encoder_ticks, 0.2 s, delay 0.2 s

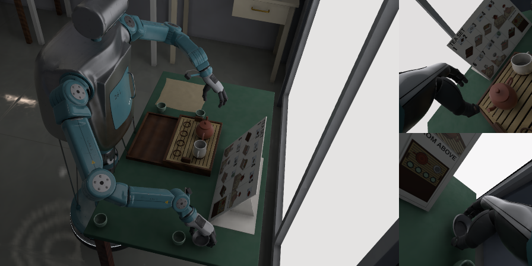R joints 48 45 -66 72 29 -45 59, 564 -362 34, 0 0 -100, 97 -25 0, 55, tips 16 9 124, 21 78 125, 4 80 125. L joints 50 55 -53 120 43 -71 42, 478 222 219, 0 0 -100, -97 25 0, 62, tips 15 -8 124, 21 -85 126, 4 -85 125. Torso joints 354. Base. Camera 602 -1047 1280, -9 70 -71, 97 21 8
2589,2563,1296,2872,2374,1542,2721,55,16,9,124,21,78,125,4,80,125,2617,2673,1442,3412,2542,1239,2529,62,15,-8,124,21,-85,126,4,-85,125,354,0,0,2048

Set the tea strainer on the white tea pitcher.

2627,2598,1295,3067,2363,1374,2793,41,16,22,123,20,69,124,4,72,124,2617,2673,1442,3412,2543,1238,2528,62,15,-9,124,21,-85,126,4,-85,125,354,0,0,2048
